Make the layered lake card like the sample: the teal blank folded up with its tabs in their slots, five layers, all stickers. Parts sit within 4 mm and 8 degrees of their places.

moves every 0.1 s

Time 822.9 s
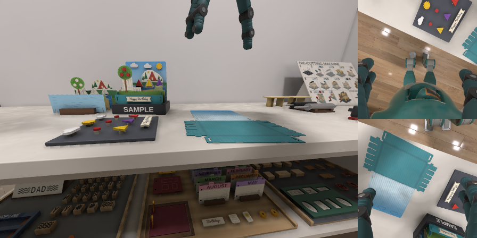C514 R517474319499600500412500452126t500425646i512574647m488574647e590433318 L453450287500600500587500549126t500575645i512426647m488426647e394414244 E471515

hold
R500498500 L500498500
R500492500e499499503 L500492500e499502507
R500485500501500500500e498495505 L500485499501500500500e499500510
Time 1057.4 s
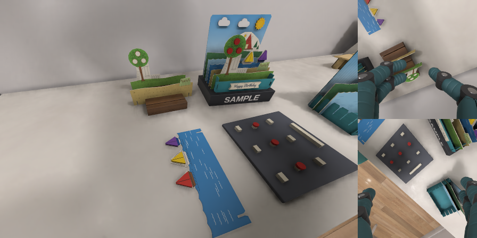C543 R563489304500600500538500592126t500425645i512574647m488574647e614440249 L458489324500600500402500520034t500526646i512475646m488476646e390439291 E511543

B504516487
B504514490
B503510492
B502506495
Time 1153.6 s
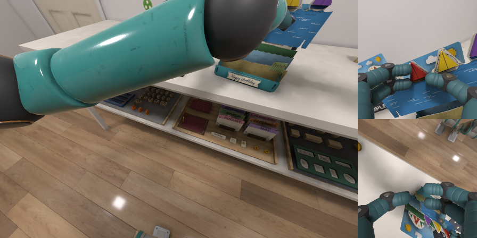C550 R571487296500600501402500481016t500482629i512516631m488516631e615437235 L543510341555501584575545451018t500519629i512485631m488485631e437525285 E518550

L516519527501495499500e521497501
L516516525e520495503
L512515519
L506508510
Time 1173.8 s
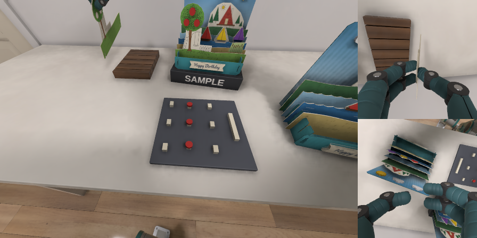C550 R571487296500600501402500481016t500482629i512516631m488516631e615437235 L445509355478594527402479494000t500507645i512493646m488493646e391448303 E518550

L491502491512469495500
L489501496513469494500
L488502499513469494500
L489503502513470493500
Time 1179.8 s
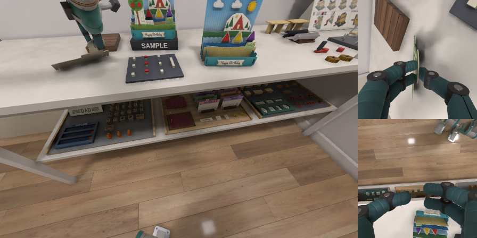C550 R571487296500600501402500481016t500482629i512516631m488516631e615437235 L428535362453571553547571447000t500507645i512493646m488493646e389469302 E518550

L507518492e507508503
L506516493
L506515494
L505516495499500499500
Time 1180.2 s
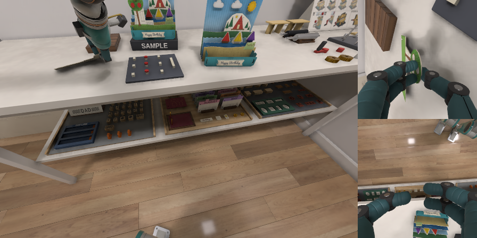C550 R571487296500600501402500481016t500482629i512516631m488516631e615437235 L431542359453571553547571447000t500508645i512493646m488494646e391473303 E518550

L503515496
L503514497
L502513498
L501511498t500484492i500508496
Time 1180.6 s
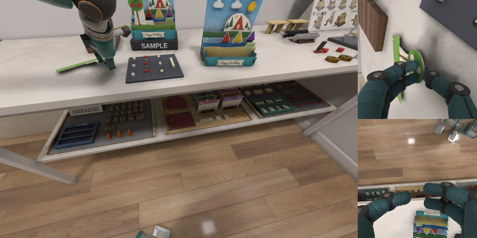C550 R571487296500600501402500481016t500482629i512516631m488516631e615437235 L432547358453570553547571448000t500510646i512494646m488494646e393477304 E518550

L501509499t500487494i500506497m500507497
L501506499t500495498i500502499m500503499
L500503500t500500499i500500501m500500501
Lt500501499i500499500m500499500
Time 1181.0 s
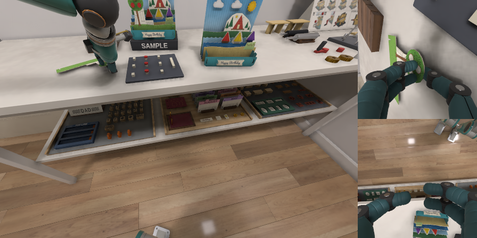C550 R571487296500600501402500481016t500482629i512516631m488516631e615437235 L432549357453571553547571447004t500513647i512492646m488492646e393479304 E518550

Lt500502499i500497500m500497500
Lt500502499i500496499m500496499
Lt500502500i500496500m500496500
Lt500502500i500498500m500498500
Lt500502500i500497501m500497501
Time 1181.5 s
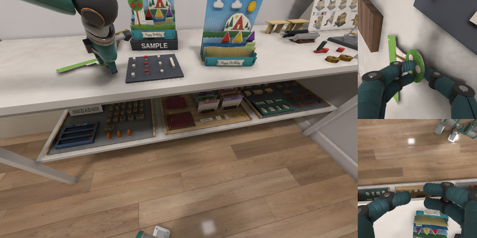C550 R571487296500600501402500481016t500482629i512516631m488516631e615437235 L432549357454571553548570447010t500515646i512488646m488488646e393479303 E518550

L503499497i500497501m500497501
L506498494t500503500i500495501m500495501
L508498491t500503499
L510498489i500496500m500496500
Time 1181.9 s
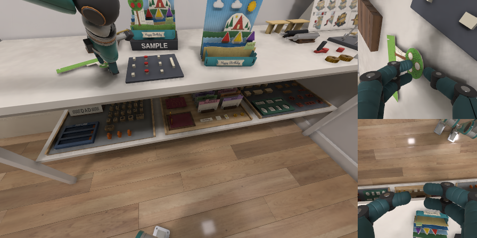C550 R571487296500600501402500481016t500482629i512516631m488516631e615437235 L434548355454571553548570447017t500518646i512484647m488484647e394479304 E518550

L512496486t500503500i500496500m500496500
L514492484e508499505
L513483486t500502500e506493505
L510476489
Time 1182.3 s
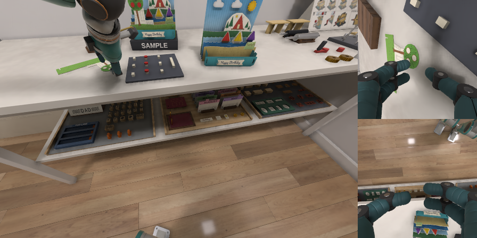C550 R571487296500600501402500481016t500482629i512516631m488516631e615437235 L440544349454571553547570447023t500521646i512481647m488481647e396478305 E518550

L505482494i500499500m500499500
L501495497
hold
hold
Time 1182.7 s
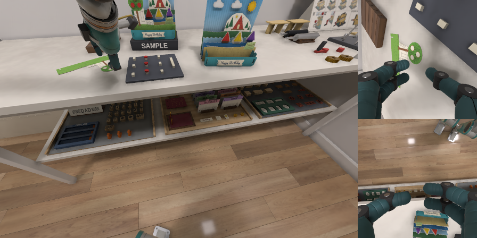C550 R571487296500600501402500481016t500482629i512516631m488516631e615437235 L441540347454571553548570447025t500521645i512480647m488480647e396477306 E518550

L508498501492506500500t500499500
L516496502483513500500i500501500m500501500
L520495502479518500500
L521497502478520499500
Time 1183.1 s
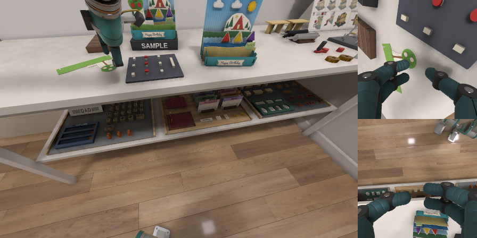C550 R571487296500600501402500481016t500482629i512516631m488516631e615437235 L447539348462581544537557427023t500521645i512480647m488480647e397473307 E518550

L522496502478522497500
L522495502478523496500
L522495502479523495500
L522496502481524494500
